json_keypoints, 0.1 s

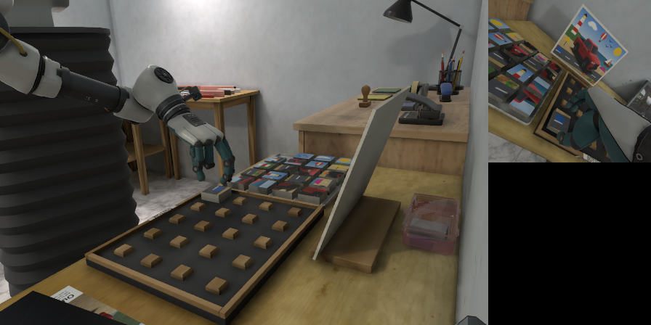R 199 -462 60, 3 -10 -99, 34 -93 10, 50, tips 16 14 125, 24 79 126, 6 79 125, -10 40 62, -22 40 56. Base. Camera -139 -1047 292, 56 78 -29, 80 -59 -5
{"arm": {"points": [195.4, -450.7, 179.6, 187.3, -429.4, 56.7, 211.5, -495.0, 63.8], "thumb": [15.6, 14.1, 124.6], "index": [23.5, 79.5, 125.6], "middle": [6.0, 79.2, 125.5], "ring": [-10.0, 40.2, 61.8], "little": [-21.6, 39.7, 55.6]}, "base": [0.0, 0.0, 0.000]}

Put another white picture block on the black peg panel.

{"arm": {"points": [219.5, -458.9, 189.0, 207.1, -425.6, 69.1, 231.5, -491.6, 68.9], "thumb": [15.8, 13.6, 125.0], "index": [23.5, 79.9, 125.6], "middle": [6.1, 79.1, 125.1], "ring": [-10.1, 40.4, 63.7], "little": [-21.7, 39.9, 57.9]}, "base": [0.1, 0.3, 0.000]}
